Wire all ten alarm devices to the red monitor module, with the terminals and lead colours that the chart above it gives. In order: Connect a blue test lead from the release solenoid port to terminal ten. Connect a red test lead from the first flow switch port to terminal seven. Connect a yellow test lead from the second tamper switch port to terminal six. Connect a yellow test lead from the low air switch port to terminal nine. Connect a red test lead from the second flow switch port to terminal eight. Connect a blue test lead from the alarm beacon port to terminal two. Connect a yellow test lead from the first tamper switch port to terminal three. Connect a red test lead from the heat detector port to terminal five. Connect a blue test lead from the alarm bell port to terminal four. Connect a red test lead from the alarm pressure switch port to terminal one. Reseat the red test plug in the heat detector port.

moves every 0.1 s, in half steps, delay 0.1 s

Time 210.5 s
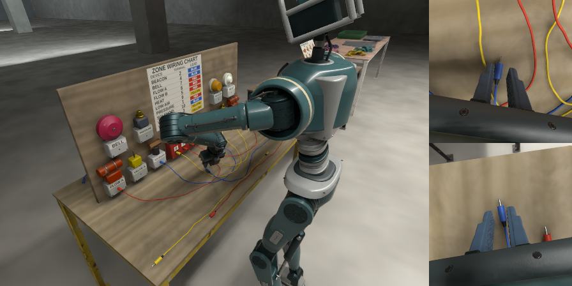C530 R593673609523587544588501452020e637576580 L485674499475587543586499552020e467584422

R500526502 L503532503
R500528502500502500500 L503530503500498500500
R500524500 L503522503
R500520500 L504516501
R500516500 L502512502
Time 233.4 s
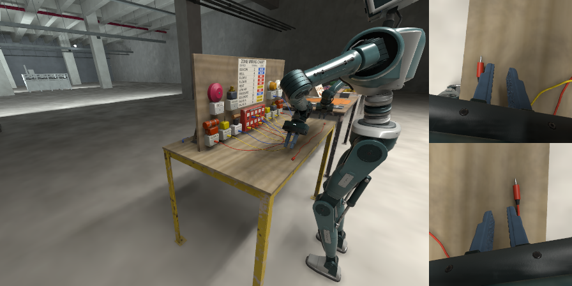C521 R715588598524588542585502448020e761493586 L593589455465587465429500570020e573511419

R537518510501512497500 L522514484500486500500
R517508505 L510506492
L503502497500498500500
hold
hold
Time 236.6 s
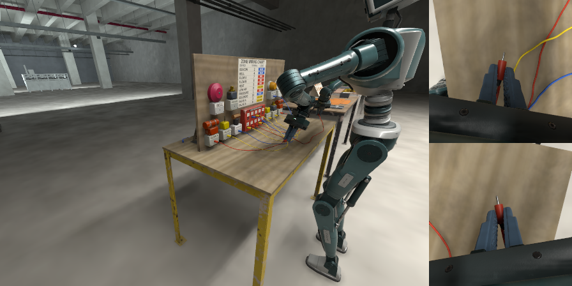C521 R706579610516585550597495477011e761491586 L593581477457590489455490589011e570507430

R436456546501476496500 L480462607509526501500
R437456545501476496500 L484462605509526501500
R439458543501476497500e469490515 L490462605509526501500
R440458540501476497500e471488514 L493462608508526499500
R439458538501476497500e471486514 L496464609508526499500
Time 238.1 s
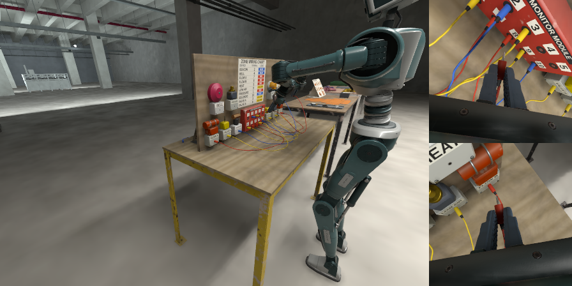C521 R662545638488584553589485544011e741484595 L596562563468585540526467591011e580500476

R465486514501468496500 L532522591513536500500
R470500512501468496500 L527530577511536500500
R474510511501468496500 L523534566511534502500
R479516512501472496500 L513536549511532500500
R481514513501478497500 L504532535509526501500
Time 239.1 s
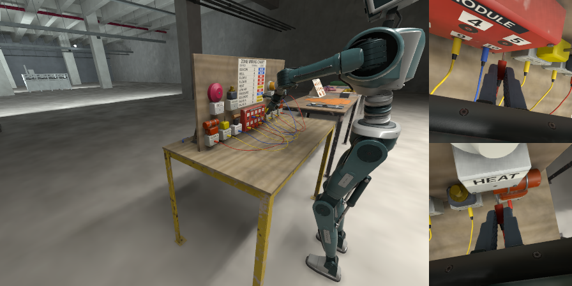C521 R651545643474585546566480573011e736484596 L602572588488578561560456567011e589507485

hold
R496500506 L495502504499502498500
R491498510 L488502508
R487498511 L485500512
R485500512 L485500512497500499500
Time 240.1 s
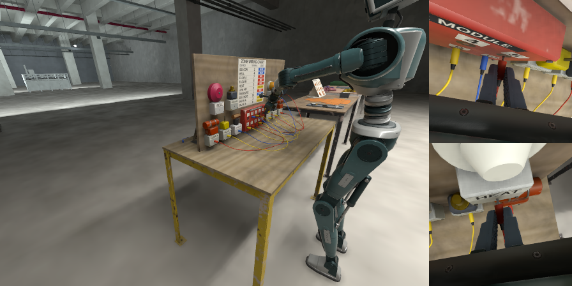C521 R648545646475585546566480573011e731483597 L598573591490579560560457567011e591507487

R491500510 L490500508503500501500
R483500517503500503500 L482500515503498503500
R479500520 L479500520503498503500
R478500521504498505500 L476500521503498503500
R481500517 L479500518
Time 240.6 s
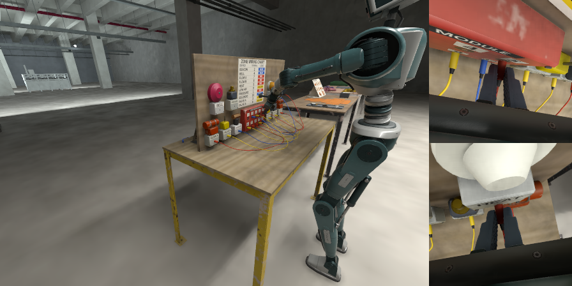C521 R646545648474585546566480573011e728483597 L597573592489579560560457568011e593507489

hold
R488502513
L484498514
hold
hold
R494504506500500500500 L486498514505498502500
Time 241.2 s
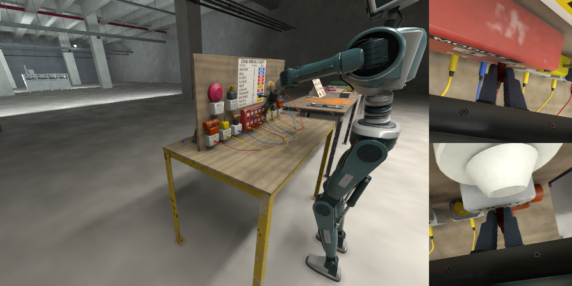C521 R645544648474585546566481573011e728483597 L596573593489579560560457568011e593507489

R501504502499500498510
R500504500499500498509
R500504500
L487498511
hold
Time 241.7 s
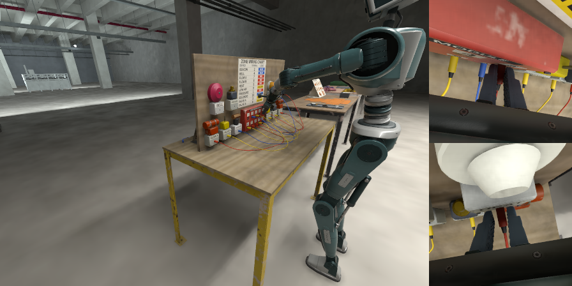C521 R645545648475585546566480573020e728483597 L596573593489579560560457567011e593507489

hold
hold
hold
R499504504
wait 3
R505504496
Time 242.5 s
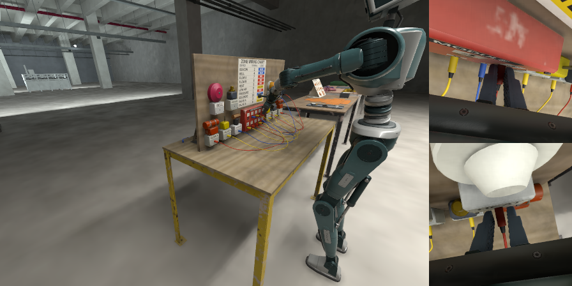C521 R645545648475585546566480573020e728483597 L596573593489579561560457567011e593507489

R512504492
R519504487501500502500
R518504485
R518506485
R512504487
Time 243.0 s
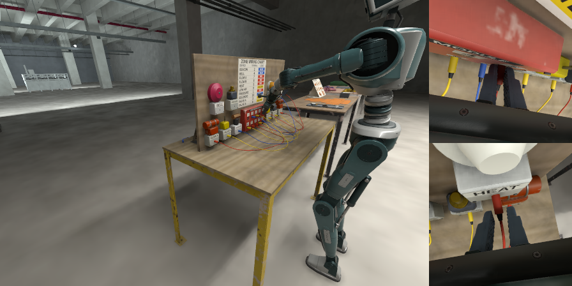C521 R650545645474585546566480573020e734483596 L596573593489579561560457567011e593507489

R508504493
hold
hold
R499502503500500500480
hold
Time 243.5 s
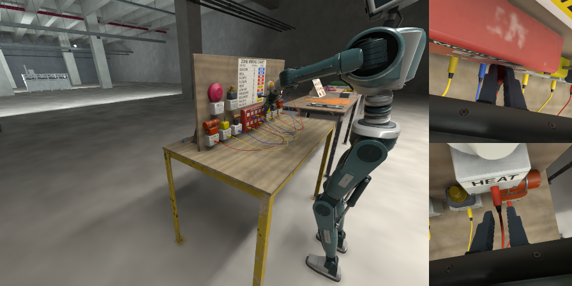C521 R651545644474585547566480573015e736484596 L596573593489579561560457567011e593507489

hold
hold
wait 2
R491504510
R484504516501500502500
R479506524503498503500
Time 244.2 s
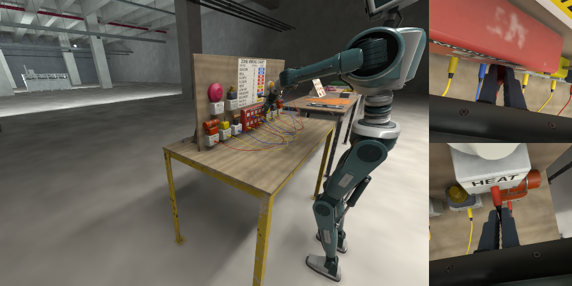C521 R650545644474584547566480573003e735483596 L596573593489579561560457567011e594507489

R476512528503498503500
R474512528 L491498510
R476512528
hold
R476512528506498506500
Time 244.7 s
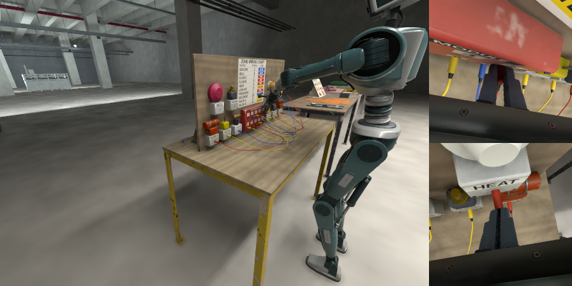C521 R650545644475585546566480573003e733483596 L596573593488578561560457567011e594507489

R476512528
hold
R478512527
R482512521504498505500 L492498507
R490512514 L495498504500500500500
R496512508503500503500 L498498501
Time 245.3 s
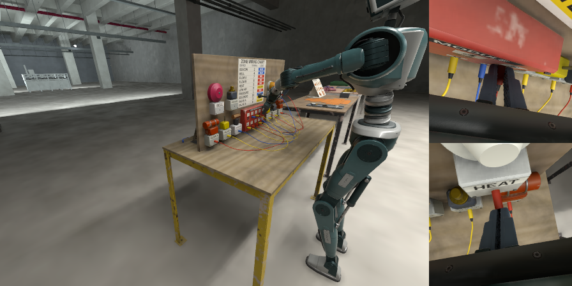C521 R650545644475585546566480573003e734483596 L596573593488578561560457567011e593507489

R501512502501500502500 L501498497499500498500
R501512502
R501512502
R499512503499500498500
hold
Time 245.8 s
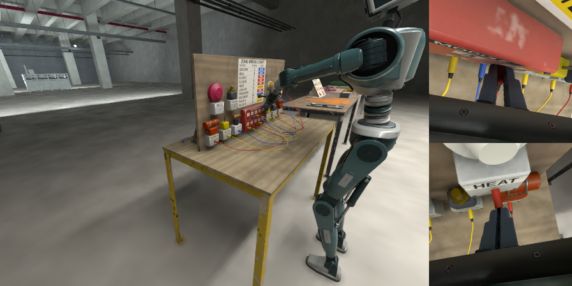C521 R650545644473584547566481573003e736484596 L596573593489578561560456567011e593507489

R499510504
hold
hold
R503510501
hold
hold
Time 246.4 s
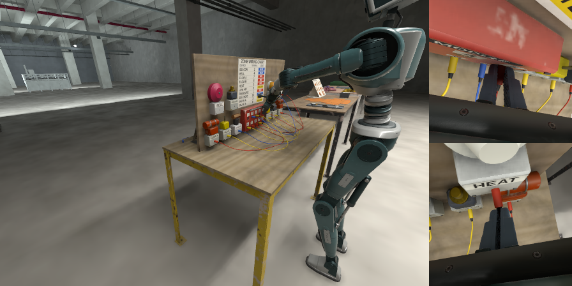C521 R650545644474585547566480573003e736484596 L596573593489578561560456567011e593507488

R503508501
hold
hold
R503508501500500500521 L501498497498500501513
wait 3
L500502500
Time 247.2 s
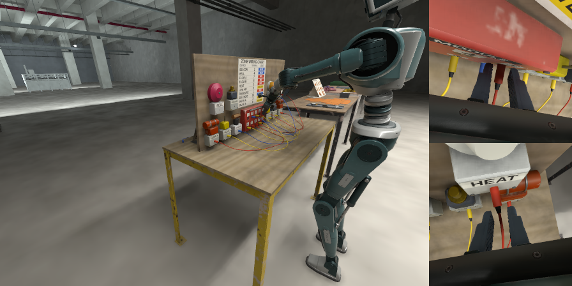C521 R651546644474584547566480573024e736484596 L596573593489579560560457567024e593507488

hold
hold
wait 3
R499500498
R499498498
hold
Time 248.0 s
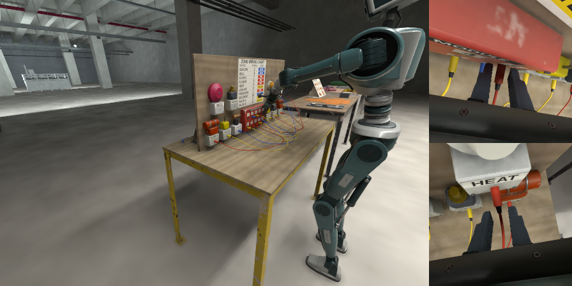C521 R651546644474585547566480573024e736484596 L596573593489579560560457567024e593507489

hold
hold
R502498499 L501494496
R501494497497500499500 L502488489497500499500
R504490492 L507480472494502500500
R505486490497500497500 L518476455491502499500
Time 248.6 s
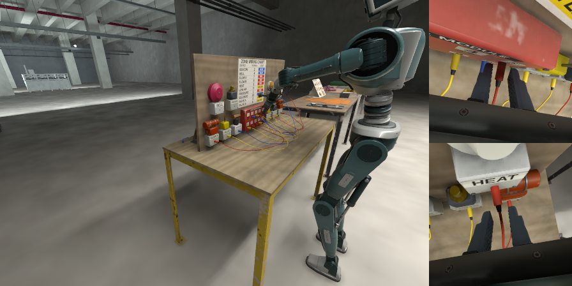C521 R651544643474585546565481573024e736483596 L597571590489580559560458568024e590505487

R512484481494502496500 L533478431489502498500
R518480473492502496500 L547482416486502496500
R528482460490502495500 L554486405484502497500
R537486453487500494500 L555486402482504498500
R541488447487500494500 L550488402482504498500
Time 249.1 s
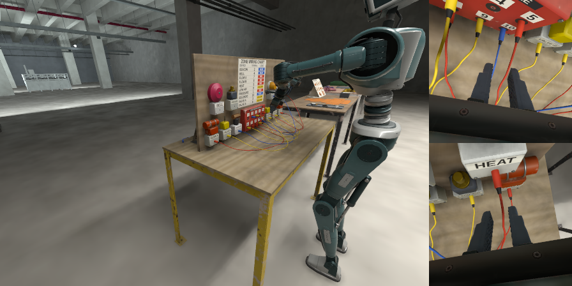C521 R657540635478589539566483574024e742482595 L608565569492587549561465571024e580499477

R543490447487502492500 L541486401484502497500
R544488444487502492500 L521486397484502497500
R543490442487502492500 L497488395482504496500
R541494441487502492500 L477488393482504496500e464466428
R536500441485502493500e528496488 L467488393482502498500e468470422
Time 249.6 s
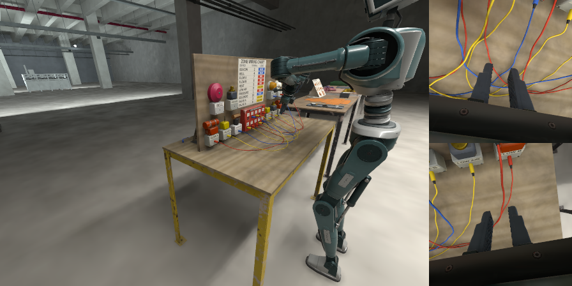C521 R668538620485594529566487574024e751482591 L612562543496593537562474574024e572493462

R532506440485502493500 L463486394484502497500e471472413
R529512437487502492500 L460486393484504497500
R524518434487502492500 L460488393482504498500
R521522433487502492500 L460486393482502498500
R521524433485502493500 L462486392482502496500
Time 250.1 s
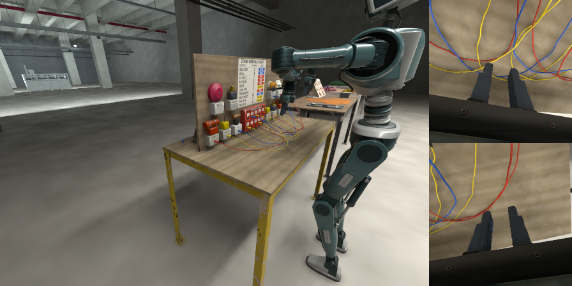C521 R676541604492598518566492575024e756482589 L602558515498597524564483575024e567487438

R521522433485500493500 L462484392483504495500
R521522433487500492500 L462486392484504497500
R521522433487502492500 L462486392482502498500
R522522435487502492500 L462486392482502498500
R521522438487502494500 L461484395484504497500
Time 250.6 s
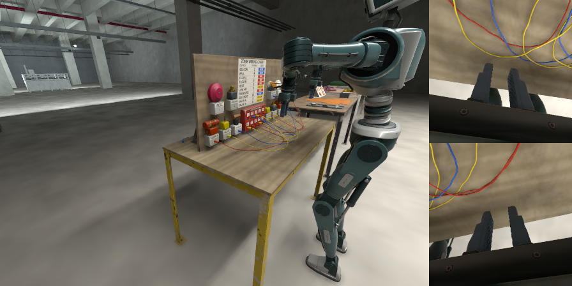C521 R681547587499600506567497575024e757484589 L592554488501600510565492575024e570484411

R517518445488502496500 L462486399484504497500e538492408
R514516455490502495500 L465486406484502497500
R508510470492500496500 L473490429487502498500
R506506481495500498500 L482494453
L490498478496500499500
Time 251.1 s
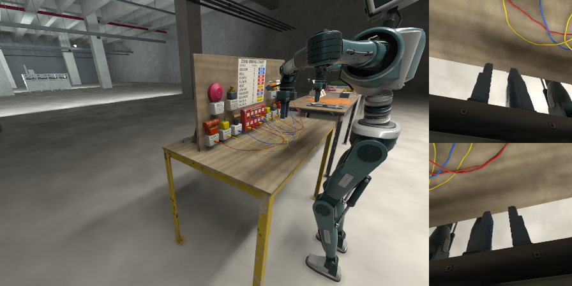C521 R685550576502600498567500574024e757485589 L584551467503600499567499574024e579484393

R501502497
L500500500
hold
hold
B499502504
B497506512
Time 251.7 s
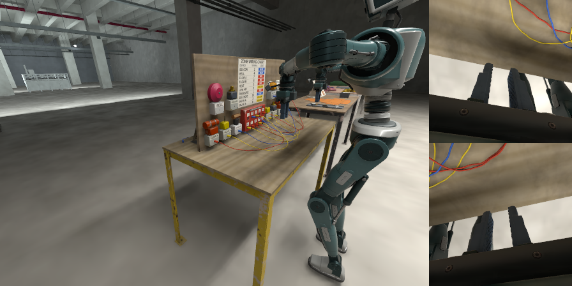C521 R685551576502600498567500574024e757485588 L584551466503600498567499574024e580484392

B495511521
B493516530
B492520538
B490524546
B488526552
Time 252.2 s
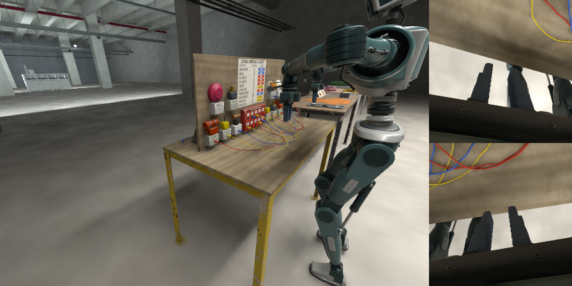C521 R672551567503600498560500580024e740485586 L582551447503600498559500581024e586484371

B486529558
B485533564
B484535568
B483537572
B482537574
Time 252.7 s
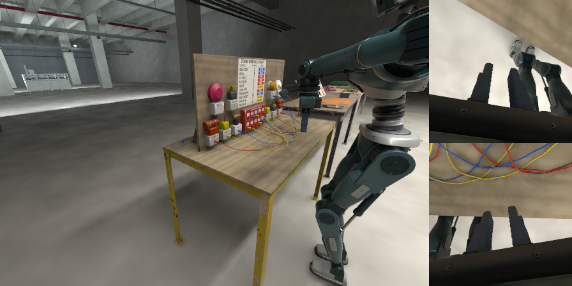C521 R646551542503600499540500592024e707485576 L585551406504600499540499592024e607484331

B482538576
B482538576
B482538575
B482537573
B483536570
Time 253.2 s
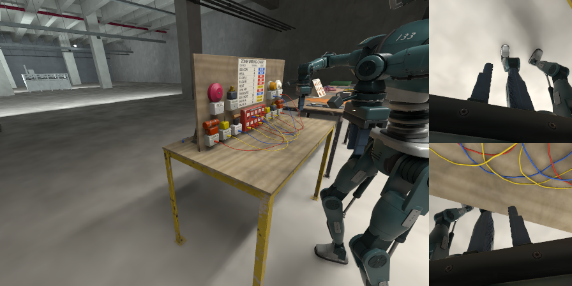C521 R622551506503600500514500599024e672485554 L601551358504600500513499599024e643484291

B485534566
B486531562
B487528557
B489525549
B491522542
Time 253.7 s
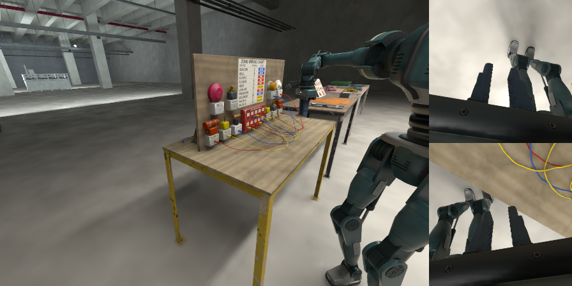C521 R612550471503600500491500600024e650485531 L624551322504600501491499600024e678484268

B492518535
B494514527
B496509517
B499504508
L498500501 B502502503
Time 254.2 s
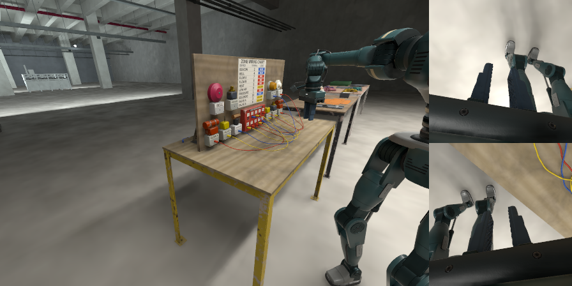C521 R609550455503600501481500598024e643485521 L637551308503600502480499598024e693484261

B509503504
B516506508
L499502496500500500500 B525509513
B532513517
B540516521
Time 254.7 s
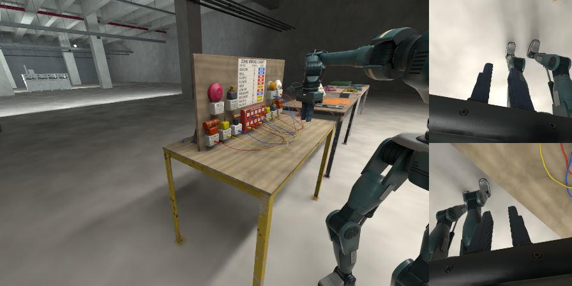C521 R601550449503600501478500598024e630485514 L633551302503600501478500597024e689484256

B546519524
B551520527
B556522529
B561525532
B564526533
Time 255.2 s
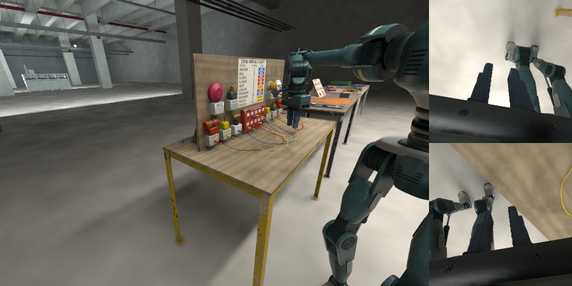C521 R573550424503600501469500595024e595485490 L619551281503600501469500595024e679484239

B567527535
L500500500 B568528536
B568528536
B568528536
B567527535
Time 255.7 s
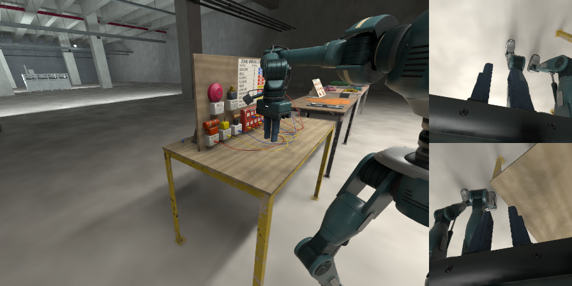C521 R540550386503600501457500590024e552485453 L603551250503600502457500590024e669484216

B564526533
B562525532
B557523530
B552521528
B547519525
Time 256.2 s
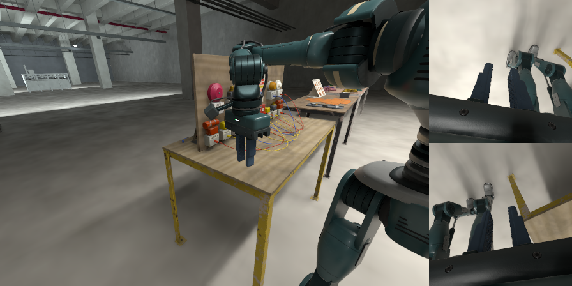C521 R514551347503600502447500585024e519485417 L593551220503600502447499585024e662484194

B542517521
B535514518
B527510514
B518507510
B510504505
